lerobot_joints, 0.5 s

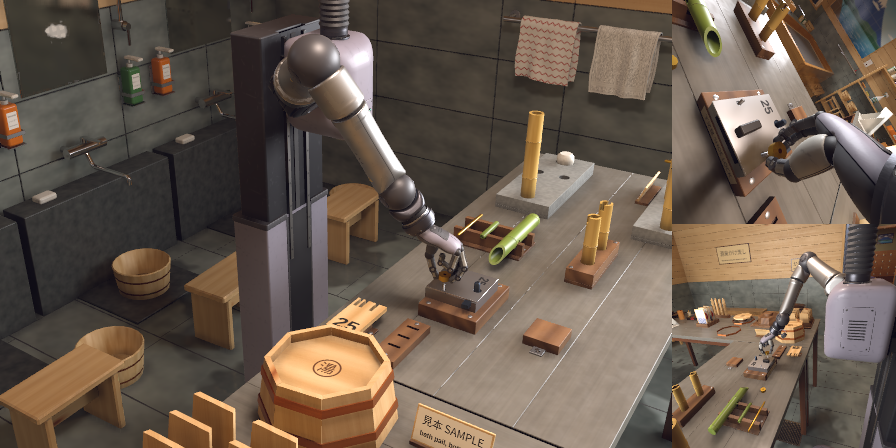R joints 133 42 3 122 -4 18 -55, 442 -202 88, 0 0 -100, 93 37 0, 17, tips 12 25 104, 20 54 105, 5 55 105, -8 36 47. Torso joints 822. Base. Camera 1026 -1450 874, -50 74 -44, 83 56 0
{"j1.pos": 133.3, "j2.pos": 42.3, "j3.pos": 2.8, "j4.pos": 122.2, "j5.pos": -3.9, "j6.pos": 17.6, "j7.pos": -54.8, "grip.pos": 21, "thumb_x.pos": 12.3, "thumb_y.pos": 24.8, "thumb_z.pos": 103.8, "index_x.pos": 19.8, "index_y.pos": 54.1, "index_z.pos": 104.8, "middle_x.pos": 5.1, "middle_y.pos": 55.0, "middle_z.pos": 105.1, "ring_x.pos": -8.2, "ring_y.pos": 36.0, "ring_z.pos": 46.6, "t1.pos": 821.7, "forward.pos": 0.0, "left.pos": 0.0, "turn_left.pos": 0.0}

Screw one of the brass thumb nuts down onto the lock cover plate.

{"j1.pos": 130.2, "j2.pos": 43.3, "j3.pos": 4.8, "j4.pos": 122.1, "j5.pos": -2.8, "j6.pos": 20.6, "j7.pos": -57.6, "grip.pos": 3, "thumb_x.pos": 13.9, "thumb_y.pos": 37.4, "thumb_z.pos": 100.1, "index_x.pos": 18.9, "index_y.pos": 48.2, "index_z.pos": 103.1, "middle_x.pos": 5.0, "middle_y.pos": 48.1, "middle_z.pos": 102.1, "ring_x.pos": -8.2, "ring_y.pos": 35.6, "ring_z.pos": 46.9, "t1.pos": 822.7, "forward.pos": 0.0, "left.pos": 0.1, "turn_left.pos": 0.0}
